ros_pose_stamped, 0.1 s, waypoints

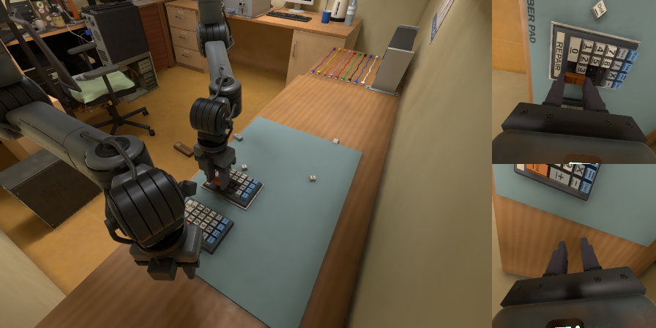R 348 -270 100, 0 0 -100, 87 49 0, 28. L 252 -31 54, 0 1 -100, 100 0 0, 35. Base. Camera 526 -348 537, -35 61 -71, 85 52 2
right_pose: {position: {x: 0.3480, y: -0.2704, z: 0.0999}, orientation: {x: -0.503, y: -0.864, z: -0.002, w: 0.001}}
right_gripper: {position: 0.0282}
left_pose: {position: {x: 0.2519, y: -0.0309, z: 0.0543}, orientation: {x: -0.706, y: -0.709, z: -0.004, w: 0.002}}
left_gripper: {position: 0.0353}
base: {forward: 0.0000, left: 0.0000, turn_left: 0.000}

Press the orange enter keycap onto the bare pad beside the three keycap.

right_pose: {position: {x: 0.3479, y: -0.2700, z: 0.1008}, orientation: {x: -0.500, y: -0.866, z: 0.001, w: 0.001}}
left_pose: {position: {x: 0.2517, y: -0.0306, z: 0.0390}, orientation: {x: -0.700, y: -0.714, z: -0.002, w: 0.001}}
left_gripper: {position: 0.0253}
base: {forward: 0.0003, left: -0.0007, turn_left: 0.000}
